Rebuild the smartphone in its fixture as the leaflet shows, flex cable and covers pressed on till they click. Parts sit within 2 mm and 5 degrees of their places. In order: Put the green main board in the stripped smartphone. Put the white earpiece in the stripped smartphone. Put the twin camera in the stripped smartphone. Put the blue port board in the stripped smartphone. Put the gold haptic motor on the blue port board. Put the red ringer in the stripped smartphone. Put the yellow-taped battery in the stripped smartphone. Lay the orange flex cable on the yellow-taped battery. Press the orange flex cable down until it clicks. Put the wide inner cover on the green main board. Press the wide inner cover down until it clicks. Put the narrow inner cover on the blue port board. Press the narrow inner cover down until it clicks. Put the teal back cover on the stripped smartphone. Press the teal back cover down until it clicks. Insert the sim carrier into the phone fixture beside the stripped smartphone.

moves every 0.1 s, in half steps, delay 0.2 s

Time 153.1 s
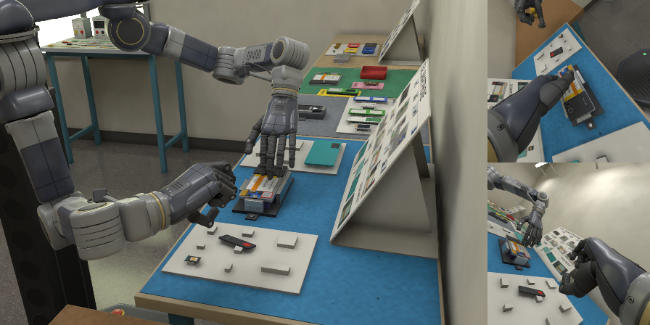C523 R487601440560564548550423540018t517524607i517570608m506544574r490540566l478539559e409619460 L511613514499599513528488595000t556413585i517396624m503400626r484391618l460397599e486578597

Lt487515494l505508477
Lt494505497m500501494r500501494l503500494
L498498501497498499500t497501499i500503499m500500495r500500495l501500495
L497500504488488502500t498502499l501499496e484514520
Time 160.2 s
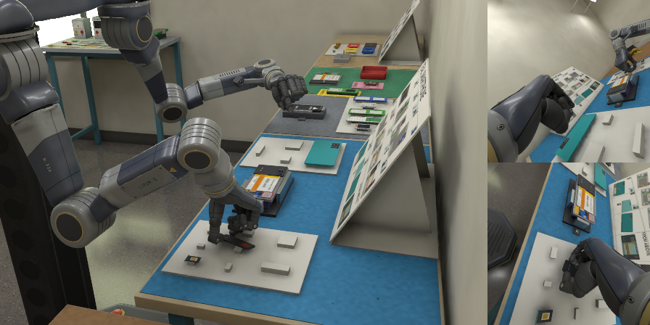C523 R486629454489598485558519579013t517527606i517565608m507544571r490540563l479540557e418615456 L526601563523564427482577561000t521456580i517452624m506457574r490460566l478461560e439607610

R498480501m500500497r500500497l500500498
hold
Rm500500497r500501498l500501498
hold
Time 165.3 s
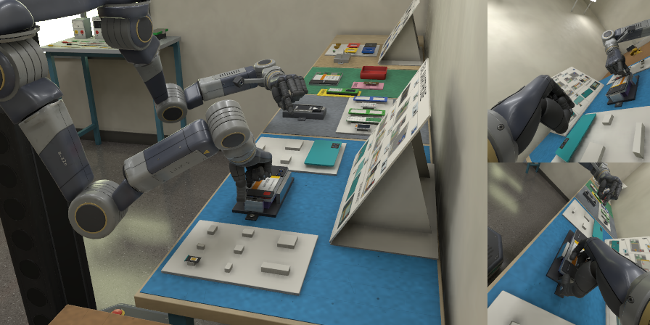C523 R496622489507600505526494596020t517522607i517571608m506544569r490541560l479539555e425613460 L526601563523564427482577561000t521456580i517452624m506457574r490460566l478461560e439608610

R497468499r499500502
R499458498l500500502
R497464499r500500502
R497482499r500500502l500500502
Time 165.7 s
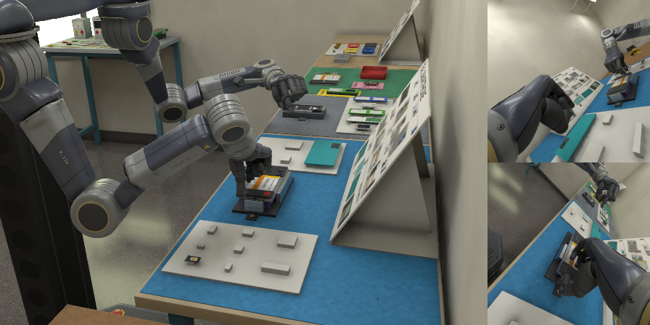C523 R496619489507600505526494596020t517522606i517571607m506544574r490541562l478539557e427612460 L526601563523564427482577561000t521456580i517452624m506457574r490460566l478461560e439608610

Rr500500502
Rl501500501
Rr500499501
Rt504502501i499503502m500500501
Rt526516503i499518508m499499515r500499505l500500501
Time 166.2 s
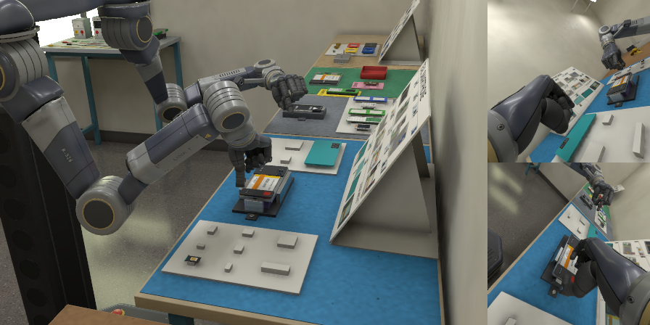C523 R496614489507600505525494597020t517522606i517571607m506544574r490541565l479539559e429611459 L526601563523564427482577561000t521456580i517452624m506457574r490460566l478461560e439608610

Rt544535496i501546505m497528546r499508534l499500516
Rt545552482i504557494m497581544r494549554l492520540
Rt522559469i508545486m499601513r493594532l484563537
Rt497549469i509523488m501575485r494594495l482577511
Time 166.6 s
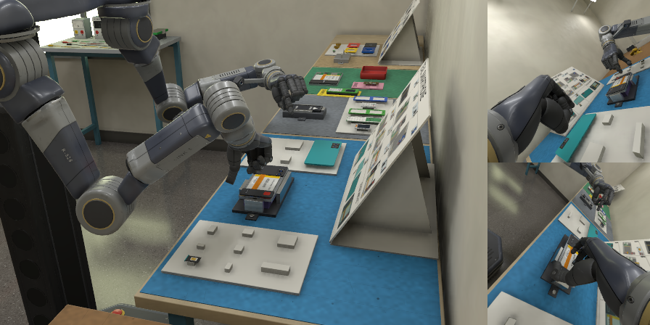C523 R496614489507600505526494596021t553544608i516605616m504555610r489541589l478538570e429611459 L526601563523564427482577561000t521456580i517452624m506457574r490460566l478461560e439608610

Rt488529480i507512490r497556476l487556489
Rt493510493i502502498m500507495l496521488
Rt498494505i494479516m499479513r500496504
Rt494478513i490446529m499431515r502457521l503480510
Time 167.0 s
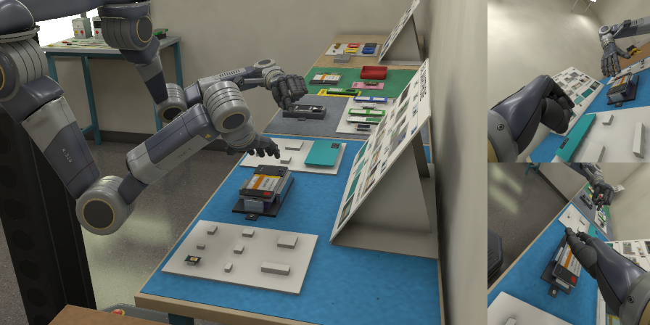C523 R496614489507600505525494596028t561601574i526641600m504647608r483642600l460615593e429611459 L526601563523564427482577561000t521456580i517452624m506457574r490460566l478461560e439608610

Rt482465513i493419521m501404481r505412505l512440506
Rt470457502i498429506m503425454r507411466l517427478
Rt470465494i501459497m502467455r506445450l512450460
Rt481478494i501488497l508483464
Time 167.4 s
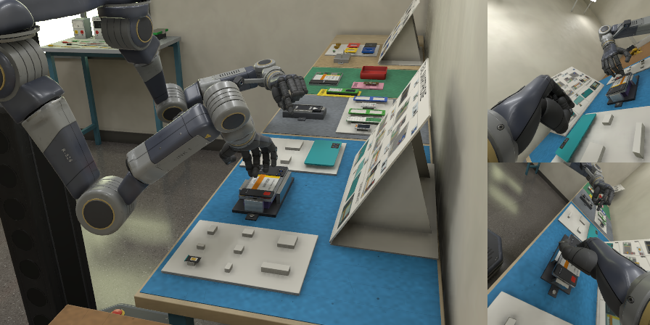C523 R496614489507600505526494596000t547575588i516574629m505559609r486572615l468572603e429611459 L526601563523564427482577561000t521456580i517452624m506457574r490460566l478461560e439608610

R497498499i500497499m500499493l503498484
Rt496498498i500495498r500500494
R502500495506510499500t497498498i500499500l501500498
R507502492517528498500
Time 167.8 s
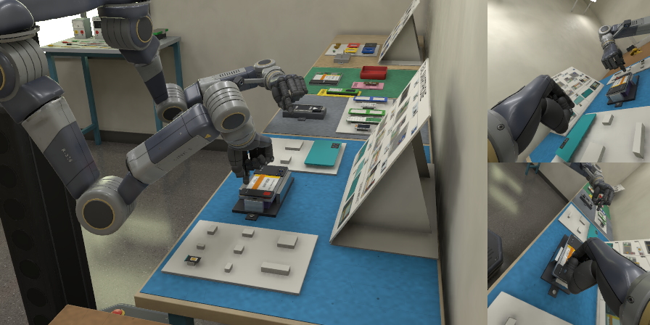C523 R496614489507600505526494596000t523546582i517549625m506543575r490539570l477539561e429611459 L526601563523564427482577561000t521456580i517452624m506457574r490460566l478461560e439608610

R511506487526542497500
R512508484530548497500
R510508485529548498500
R509506488526544497500
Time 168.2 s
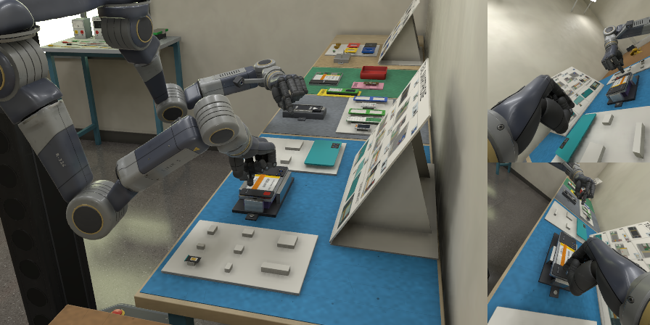C523 R498615487510598517547480586000t521545580i517548625m506543575r490540566l478539560e424614460 L526601563523564427482577561000t521456580i517452624m506457574r490460566l478461560e439608610

R508508494519532497500
R503510496
R499512498
R497514499500500500500
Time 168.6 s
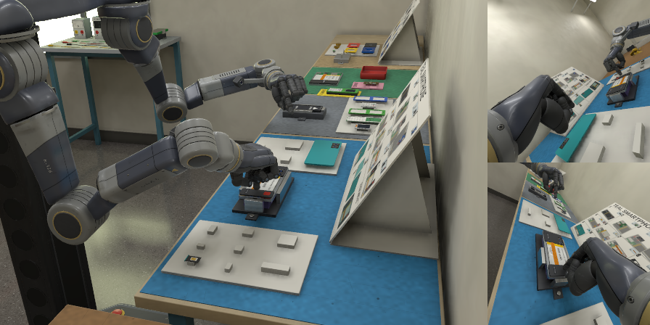C523 R501617486518594529568467565000t521544580i517548625m506543575r490540566l478539560e413618464 L526601563523564427482577561000t521456580i517452624m506457574r490460566l478461560e439608610

R497514499
R497518499i500499500
R497524499
R497528499
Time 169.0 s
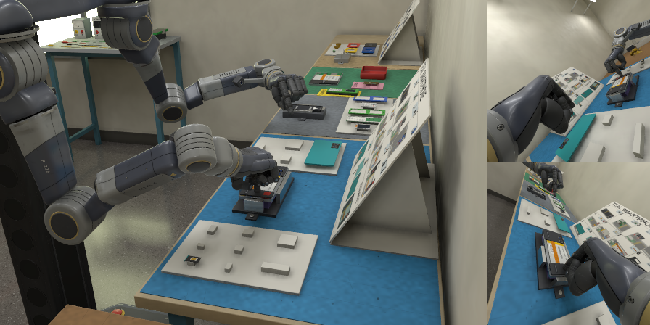C523 R501618486519594530568466565000t521544580i517548625m506543575r490540566l478539560e412618464 L525601563523564427482577561000t521456580i517452624m506457574r490460566l478461560e439608610

R497530499
Ri499500500
Ri499501500
hold
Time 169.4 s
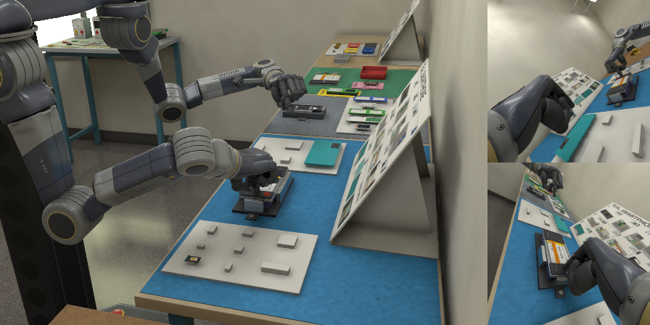C523 R501619486520593530568465565000t521544580i517548624m506543575r490540566l478539560e411618465 L525601563523564427482577561000t521456580i517452624m506457574r490460566l478461560e440607610

hold
R500510500i499502501
R498492501
R498472501
R497456499i500501500
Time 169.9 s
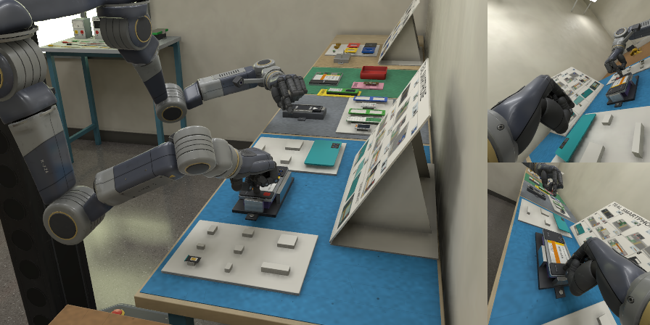C523 R501618486518594530568466565000t521544580i517547624m506543575r490540566l478539560e412618464 L525601563523564427482577561000t521456580i517452624m506457574r490460566l478461560e440608610

R496464500
R496480500
R497492499i500502501
Ri500502501
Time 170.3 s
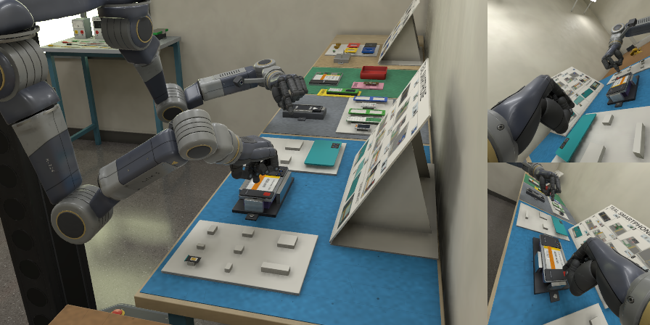C523 R501612486518594529568467565000t521544580i518546624m506543575r490540566l478539560e415617463 L526601563523564427482577561000t521456580i517452624m506457574r490460566l478461560e439608610

hold
hold
Li500499500
Lt499499508i499491503m500500504
Lt498508529i500472505m499495523
